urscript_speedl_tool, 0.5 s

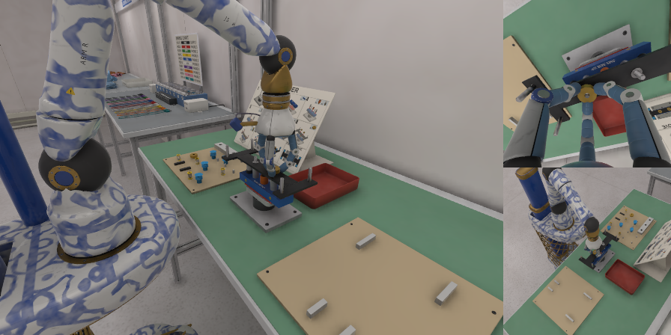R 51 277 562, 0 100 0, 33 0 94, 23, tips 0 -19 146, 17 10 146, -17 10 146. Base. Camera 1269, -1 44 90, 100 1 0

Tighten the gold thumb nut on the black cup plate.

speedl(in_tool([0.000, 0.000, 0.000, 0.01, 0.00, 1.31]), a=5)
rq_move(241)
set_thumb([0.000, 0.000, 0.000])
set_index([0.002, -0.002, 0.001])
set_middle([-0.003, -0.002, -0.001])
set_base([0.000, 0.000, 0.000])
